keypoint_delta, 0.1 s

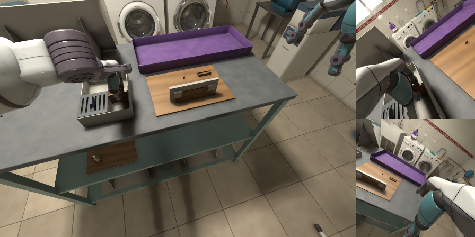R 337 206 359, 0 100 0, -19 0 98, 119, tips 21 -14 152, 30 130 154, 6 130 155. L -220 398 410, -2 100 3, 19 3 -98, 11, tips 21 -41 153, 30 -73 154, 6 -71 154. Base. Camera 446, 0 81 59, 100 0 0

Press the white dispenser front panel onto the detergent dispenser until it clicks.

Rt500500500i500500500 L501486500503501485497499515t500508501i500491501m500489500 B500500500
